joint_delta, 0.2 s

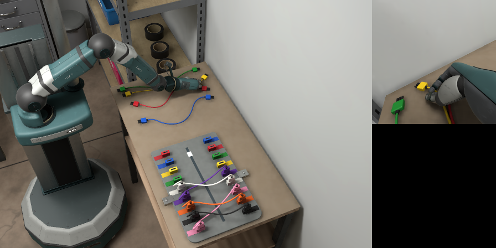R joints -92 57 91 -33 68, 0 732 12, -58 60 -55, 72 69 0, 0, tips 16 39 125, 16 55 125, 6 44 74. Torso joints 563. Base. Camera 1350 121 1434, -60 25 -76, 38 92 0

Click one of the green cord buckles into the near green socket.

R502488509504500500t498500500i499500500m499500500 B500500500
